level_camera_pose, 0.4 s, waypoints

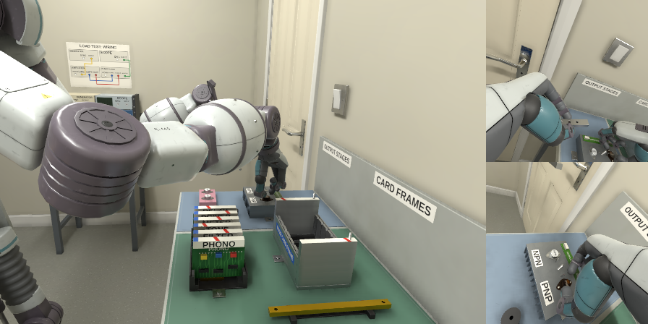R 88 356 854, -6 100 -7, 61 9 78, 15, tips 24 34 134, 26 83 135, 8 54 93. L 37 224 1079, 31 58 -76, -93 -1 -38, 1, tips 21 -42 153, 24 -70 155, 8 -56 78. Base. Camera 407, 1 28 96, 100 -4 0
R522589463494600493561509578015t500500500i500500500m500500500 L509556520531558424407499462001t500500500i500500500m500500500 B500500500

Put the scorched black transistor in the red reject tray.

R522591463494600493561510578014 L509556519531558424407499462000t502490497i502510496
